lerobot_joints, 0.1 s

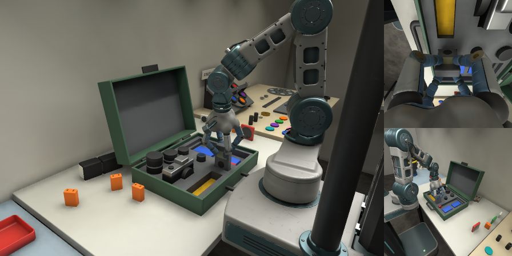R joints 81 -105 2 137 15 45 59, 330 -129 118, 0 -20 -98, 71 -69 14, 36, tips 0 -28 156, 28 0 156, 0 27 156, -27 0 156. Torso joints 591. Base. Camera -92 680 563, 53 -76 -38, -81 -58 4
{"j1.pos": 80.9, "j2.pos": -105.1, "j3.pos": 1.8, "j4.pos": 136.9, "j5.pos": 15.3, "j6.pos": 45.3, "j7.pos": 58.7, "grip.pos": 23, "thumb_x.pos": 0.0, "thumb_y.pos": -28.1, "thumb_z.pos": 155.7, "index_x.pos": 27.5, "index_y.pos": 0.0, "index_z.pos": 155.6, "middle_x.pos": 0.0, "middle_y.pos": 27.1, "middle_z.pos": 155.8, "ring_x.pos": -27.0, "ring_y.pos": 0.0, "ring_z.pos": 155.6, "t1.pos": 591.0, "forward.pos": 0.0, "left.pos": 0.0, "turn_left.pos": 0.0}

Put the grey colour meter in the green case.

{"j1.pos": 80.8, "j2.pos": -105.0, "j3.pos": 2.7, "j4.pos": 137.2, "j5.pos": 15.0, "j6.pos": 44.1, "j7.pos": 59.1, "grip.pos": 13, "thumb_x.pos": 0.0, "thumb_y.pos": -20.7, "thumb_z.pos": 152.6, "index_x.pos": 14.5, "index_y.pos": -3.0, "index_z.pos": 150.6, "middle_x.pos": 1.0, "middle_y.pos": 16.0, "middle_z.pos": 151.8, "ring_x.pos": -17.0, "ring_y.pos": -3.0, "ring_z.pos": 151.5, "t1.pos": 591.1, "forward.pos": 0.1, "left.pos": 0.0, "turn_left.pos": 0.0}
